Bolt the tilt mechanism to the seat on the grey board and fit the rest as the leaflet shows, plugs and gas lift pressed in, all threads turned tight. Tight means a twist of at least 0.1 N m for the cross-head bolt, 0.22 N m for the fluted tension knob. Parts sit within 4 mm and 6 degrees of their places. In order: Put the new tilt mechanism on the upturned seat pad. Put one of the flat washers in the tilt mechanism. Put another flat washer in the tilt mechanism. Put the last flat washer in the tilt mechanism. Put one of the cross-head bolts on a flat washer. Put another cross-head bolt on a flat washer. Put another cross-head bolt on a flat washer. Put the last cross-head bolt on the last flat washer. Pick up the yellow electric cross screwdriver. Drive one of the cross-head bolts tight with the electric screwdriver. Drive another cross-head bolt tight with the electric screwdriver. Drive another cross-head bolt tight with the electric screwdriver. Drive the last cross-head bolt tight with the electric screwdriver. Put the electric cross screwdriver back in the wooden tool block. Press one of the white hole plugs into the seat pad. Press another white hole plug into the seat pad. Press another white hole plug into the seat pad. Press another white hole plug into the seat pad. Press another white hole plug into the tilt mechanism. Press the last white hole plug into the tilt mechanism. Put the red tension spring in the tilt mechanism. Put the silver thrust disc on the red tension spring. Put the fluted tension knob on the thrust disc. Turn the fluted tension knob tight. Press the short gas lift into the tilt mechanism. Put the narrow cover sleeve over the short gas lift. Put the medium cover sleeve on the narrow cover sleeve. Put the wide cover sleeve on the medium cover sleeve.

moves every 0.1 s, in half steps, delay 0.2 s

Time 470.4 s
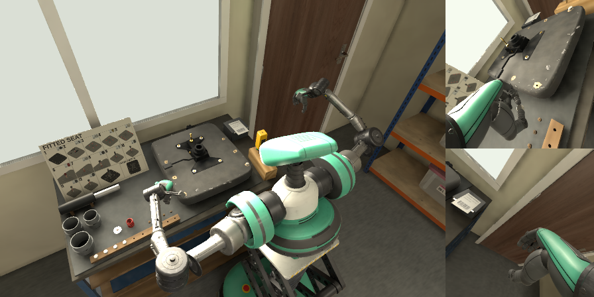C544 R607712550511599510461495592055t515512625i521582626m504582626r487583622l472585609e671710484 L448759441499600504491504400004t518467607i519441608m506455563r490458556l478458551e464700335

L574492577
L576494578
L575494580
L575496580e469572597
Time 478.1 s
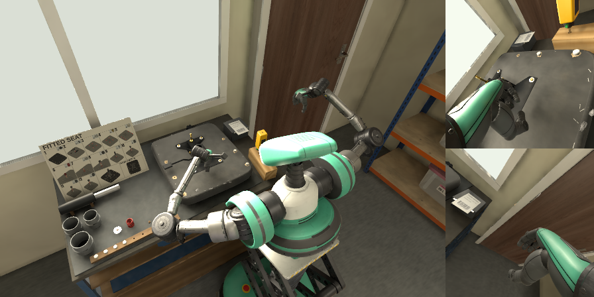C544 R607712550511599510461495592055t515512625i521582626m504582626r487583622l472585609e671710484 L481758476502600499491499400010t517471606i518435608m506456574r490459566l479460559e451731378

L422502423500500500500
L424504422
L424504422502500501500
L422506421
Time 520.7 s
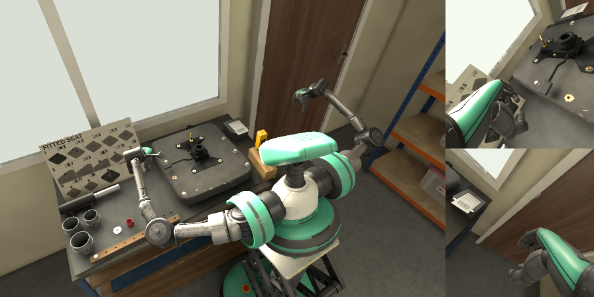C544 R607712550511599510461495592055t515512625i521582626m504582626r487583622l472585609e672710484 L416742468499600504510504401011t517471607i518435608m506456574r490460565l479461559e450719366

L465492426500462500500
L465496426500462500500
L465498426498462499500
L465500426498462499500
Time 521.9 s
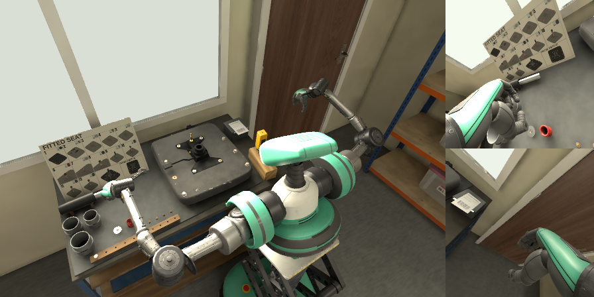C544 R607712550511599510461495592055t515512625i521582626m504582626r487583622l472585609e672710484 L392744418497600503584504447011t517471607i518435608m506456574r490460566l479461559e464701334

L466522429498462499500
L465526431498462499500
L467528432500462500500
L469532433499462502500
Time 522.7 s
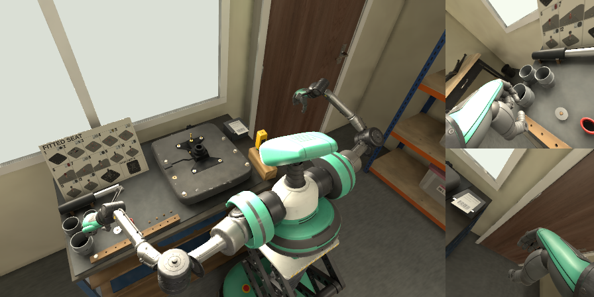C544 R607712550511599510461495592055t515512625i521582626m504582626r487583622l472585609e672709484 L379755390496600500600504498011t517471607i518435608m506456574r490460566l479461559e467698331

L478576453499466502500
L486576467498476499500
L494564483498486499500
L498538495
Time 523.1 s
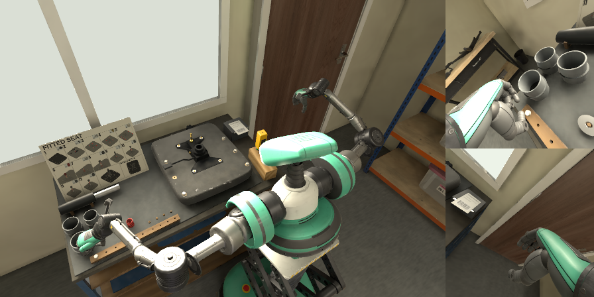C544 R607712550511599510461495592055t515512625i521582626m504582626r487583622l472585609e672709484 L373770379497600499597504524011t517471607i518435608m506456574r490460566l479461559e464701334

L498512499
L500500500
hold
hold
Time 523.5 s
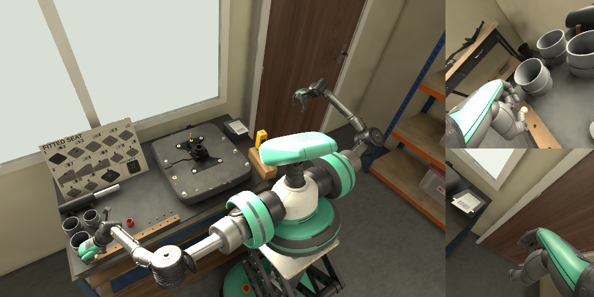C544 R607712550511599510461495592055t515512625i521582626m504582626r487583622l472585609e672709484 L373777378497600498596504527011t517471607i518435608m506456574r490460566l479461559e463702336

L502508501
L504516502502500501500
L504518502
L503514499
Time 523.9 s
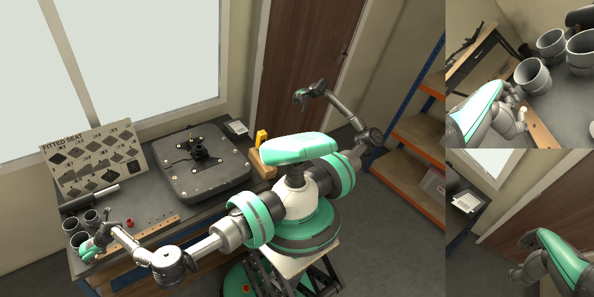C544 R607712550511599510461495592055t515512625i521582626m504582626r487583622l472585609e672709484 L373779378497600498596504527011t517471607i518435608m506456574r490460566l479461559e463702336

L501510498
Lt500498500i500502500
Lt501495500i501505500
hold
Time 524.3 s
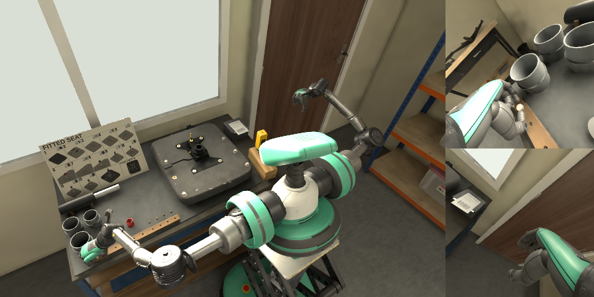C544 R607712550511599510461495592055t515512625i521582626m504582626r487583622l472585609e672709484 L373781378497600499596504527010t517471607i518435608m506456574r490460566l479461559e462703336

Lt500497500i500505500
Li500505500
Lt500502499i500501499
Lt500500498i500503498m500500499
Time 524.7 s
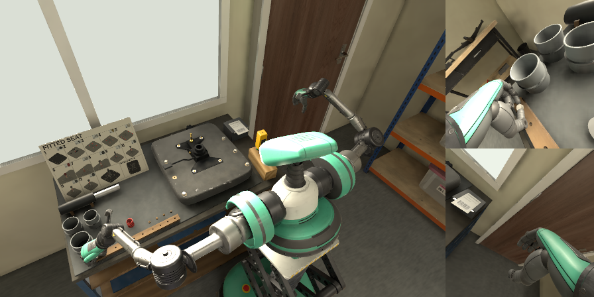C544 R607712550511599510461495592055t515512625i521582626m504582626r487583622l472585609e672709484 L373781378497600499596504527004t517467607i518440609m506456574r490460566l479461559e462703336

Lt501497497i501504497m500500497r500500497l500500498
Lt501495498i501506497l501500497
Lt500496499i501505498m500500497r500500497
Lt500498499i501505498m500500497r500500497l501499497
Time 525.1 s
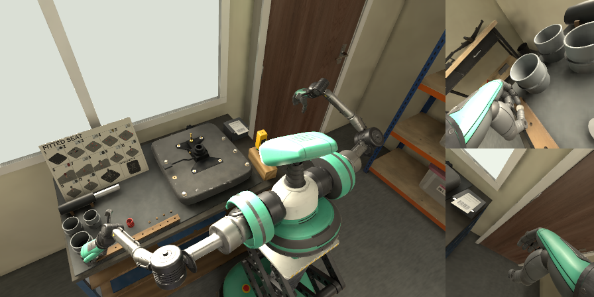C544 R607712550511599510461495592055t515512625i521582626m504582626r487583622l472585609e672709484 L373781378497600499596504527004t518467606i518441608m506456572r490460564l479461558e462703336

L499498502i501504499m500500497r500500497
L499486502m500500497l500500498
L502470501m500500497r500499498l500499498
L510448510
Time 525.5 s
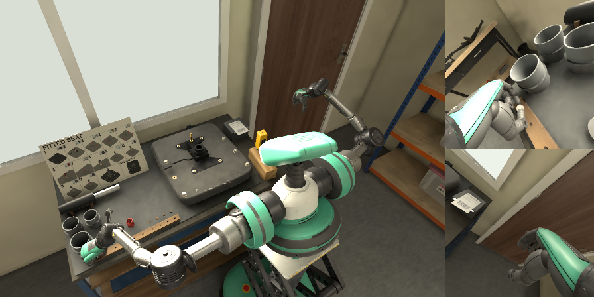C544 R606712550511599510461495592055t515512625i521582626m504582626r487583622l472585609e672710484 L373780378497600499596504527004t518467606i519441608m506456568r490460560l479460555e463703336

L519430524500502500500
L533428543
L546438562500504500500i500504498r500499500
L554450573500504500500t500497498i501505497r500499499e497508501
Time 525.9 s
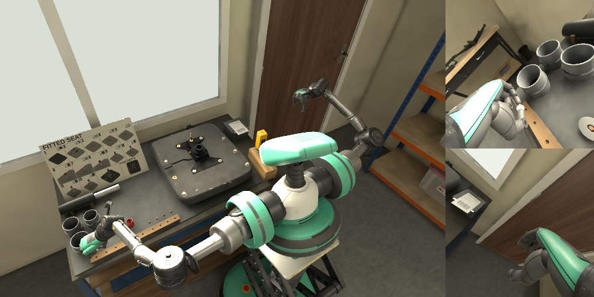C544 R607712550511599510461495592055t515512625i521582626m504582626r487583622l472585609e672709484 L377767383496600499596504527004t518467606i519441608m506456566r490459559l479459553e465699334

L558460577498504499500t500496498i501506497m500499498l500499499
L560468581498504499500r499499498l500499498
L560476581500504500500t500495497i501507496m500499498
L562480582501504498500t500494497r500499498
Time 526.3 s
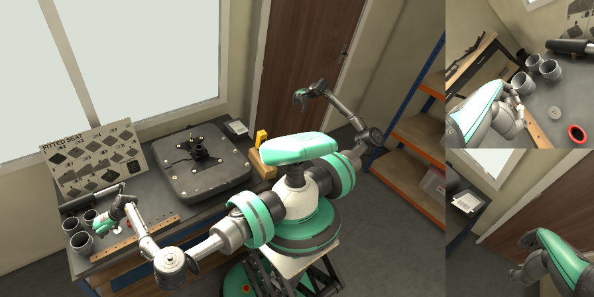C544 R607712550511599510461495592055t515512625i521582626m504582626r487583622l472585609e672709483 L390757399496600498597505524004t518467607i519441608m506455564r490458558l478458552e464701335

L562482582501504498500m500500499
L561486584500504500500r500499499
L561490584500504500500
L563494585501504498500
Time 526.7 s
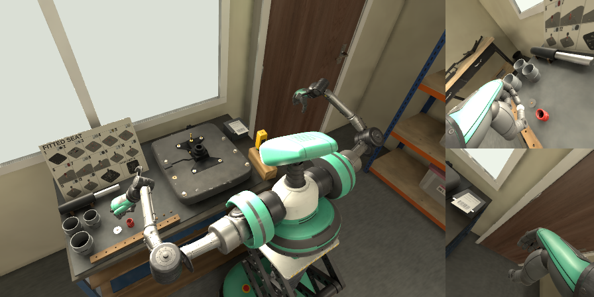C544 R607712550511599510461495592055t515512625i521582626m504582626r487583622l472585609e672709483 L403753417495600498598505521004t518467607i518441608m506455563r490457556l478458551e458707342

L563496585501504498500t500496497i501505497
L563496585498504499500t500497498i501504498
L564500583498506499500t499498498i500503498m500500501r500500501
L563502585r500501501l500501501e484538583
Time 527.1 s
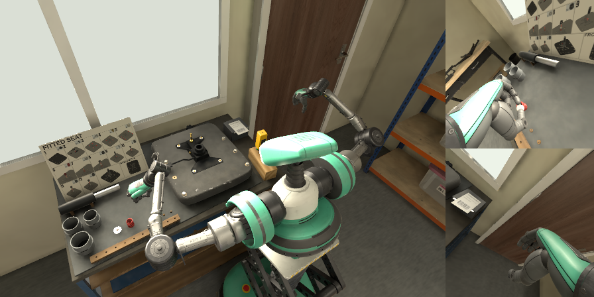C544 R607712550511599510461495592055t515512625i521582626m504582626r487583622l472585609e672709484 L417752436496600498598505518004t518467607i519441608m506455563r490457556l478458551e452717356

L563506585500504500500m500501502r500501502
L563508585500504500500i501504498l501501502
L562514582500504500500e498508583
L560520581500504500500m500500501r500500501e500488580
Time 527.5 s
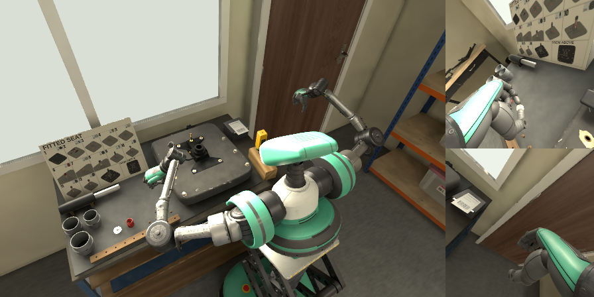C544 R607712550511599510461495592055t515512625i521582626m504582626r487583622l472585609e672709483 L430753454496600498599505515004t517467606i518441608m506456565r490458558l478459552e450725375

L558526577501504498500e504488575
L547532560t501497498i501505497r500500499l500500499e508502559
L532534538i501506497m500499499r500499498l500499499e508508539
L515526518t500497498m500499498l500499498e506510519
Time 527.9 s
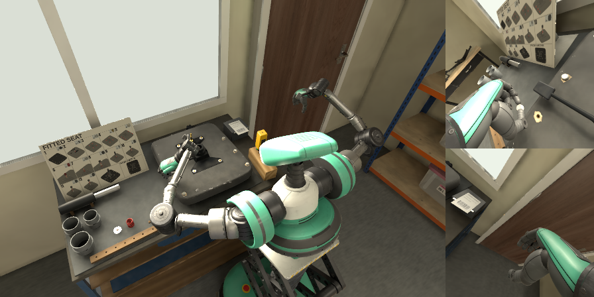C544 R607712550511599510461495592055t515512625i521582626m504582626r487583622l472585609e672709483 L442758470496600498599504512004t517467606i519441608m506456566r490458559l479459553e451724391

Lt499498499i500504499
Lm500501500r500500501l500500501
Lm500501502r500501501
L500498500
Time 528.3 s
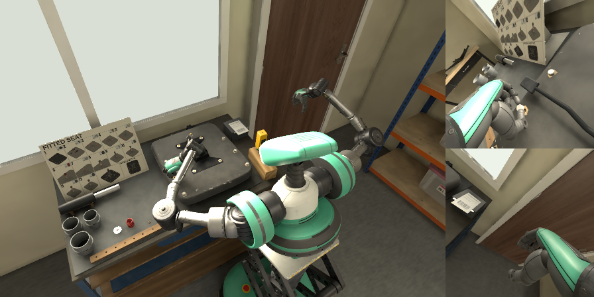C544 R607712550511599510461495592055t515512625i521582626m504582626r487583622l472585609e672709483 L444762472496600498599504512004t517467607i518441608m506455564r490457557l478458552e451725394

hold
L500500500r500500501l501501500
L500504500505500496500i501504497
L500508500508500490500
L498508499r499500499
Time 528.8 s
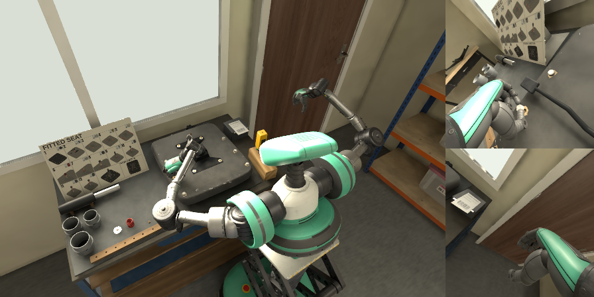C544 R607712550511599510461495592055t515512625i521582626m504582626r487583622l472585609e672709483 L444762472496600499599504512004t517467607i518441608m506456566r490458559l479459553e451726393

L500508500
L500508500
L500508500
L500508500t501497498m500500499l500499500
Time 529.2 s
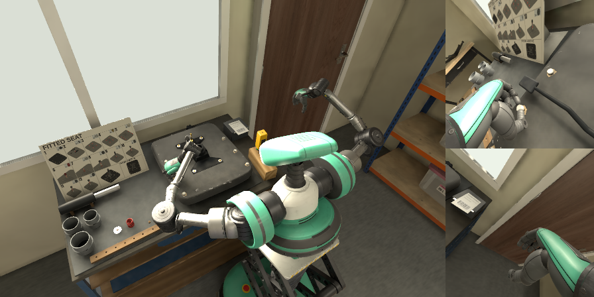C544 R607712550511599510461495592055t515512625i521582626m504582626r487583622l472585609e672709483 L444764473500600502599499512004t517468607i518441608m506456566r490458558l479460553e451726392

L498512499t501496497i501504499r500499499l500499499
L500510500t500497497i500503499
L501506498t500497498
Lt500497498i501505498
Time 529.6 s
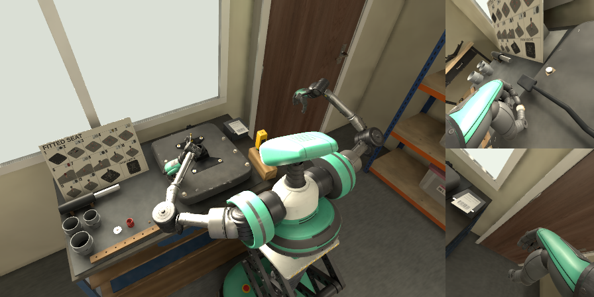C544 R607712550511599510461495592055t515512625i521582626m504582626r487583622l472585609e672709483 L444766473500600502599499512004t518467607i519441608m506456565r490458558l478459552e451727391

Li501505498
Lt500497498m500499499
Lt500496498i501506497r500500499
L500504500t500493496i501509495
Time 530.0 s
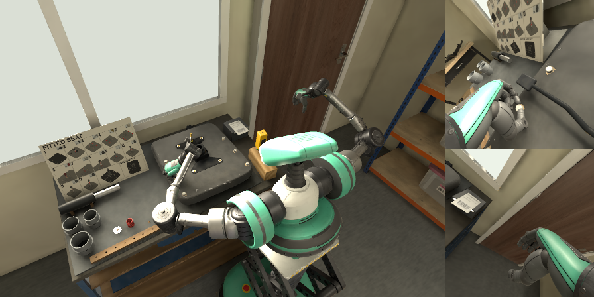C544 R607712550511599510461495592055t515512625i521582626m504582626r487583622l472585609e672709483 L444766473500600502599500512004t518467606i518441608m506456565r490457557l478459552e451727391

L500510500t501488493i503514492
L500514500t501484491i503517490
L500518500m500500499l500500499
L500522500
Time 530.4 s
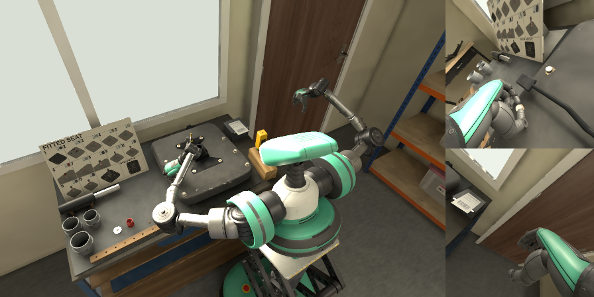C544 R607712550511599510461495592055t515512625i521582626m504582626r487583622l472585609e672709483 L444766473500600502599500512004t518467606i518440608m506455564r490457557l478459552e451727391

L500526500i502517490r500499499
L500520500t502485493i501514493m500500499
L499524497i501513494
L499528497
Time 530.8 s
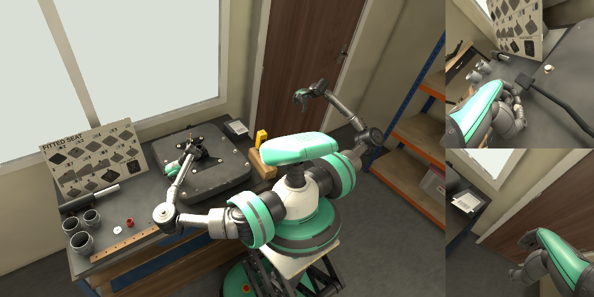C544 R607712550511599510461495592055t515512625i521582626m504582626r487583622l472585609e672709483 L444768473499600503599500512000t518465604i520444605m506455563r490457556l478459551e451728391

L499534497
L499538497
L496504503498500499500
L495504502498500499500
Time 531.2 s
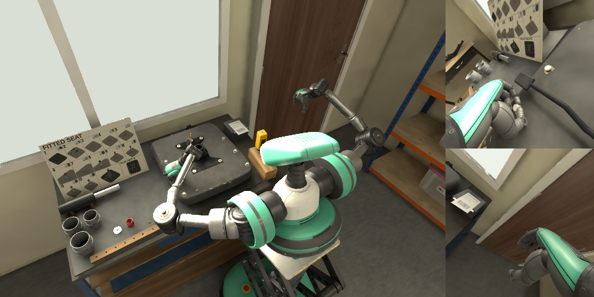C544 R607712549510599510461495592055t515512625i521582626m504582626r487583622l472585609e672709483 L444768473498600504599501513000t518464603i520444604m506455563r490457556l478459551e451728391

hold
L498506499t501485493i502513493
hold
R497500501
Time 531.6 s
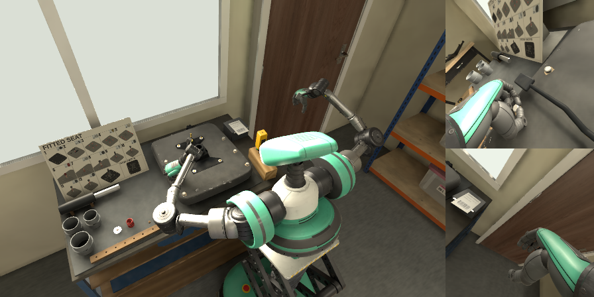C544 R607712550511599510461495592055t515512625i521582626m504582626r487583622l472585609e672709484 L444768473498600503599501513000t518464604i520445606m506455563r490457556l478459551e451728392

hold
L497500496
L498494495t501487493i502510494
Li502511494
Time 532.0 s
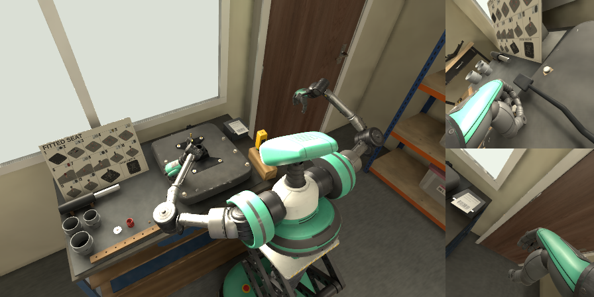C544 R607712550511599510461495592055t515512625i521582626m504582626r487583622l472585609e672709484 L444768474499600503599501512000t519461604i520450605m506455562r490457556l478459551e452728392

L498496495t501486493
Li502512493
Lt501485491
L499498497t501484491i502513492
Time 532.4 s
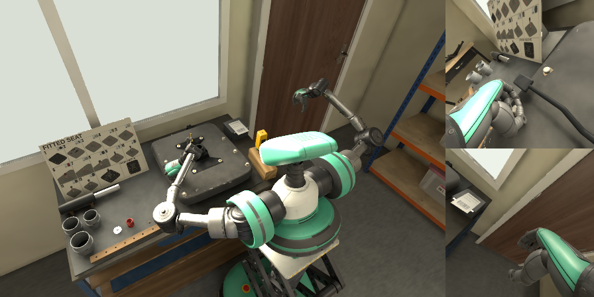C544 R607712550511599510461495592055t515512625i521582626m504582626r487583622l472585609e672709484 L444767474499600503599501512000t519460605i520450606m506455562r490457556l478459551e451728392

hold
L499500497
Lt502483490i503514490
L501498498
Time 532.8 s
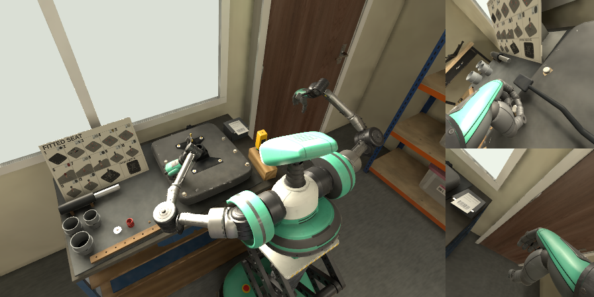C544 R607712550511599510461495592055t515512625i521582626m504582626r487583622l472585609e672709484 L444767474499600503599501512000t519460606i520450607m506455562r490457556l478459551e452728392

hold
hold
Lt502484489
L501498498i504513490
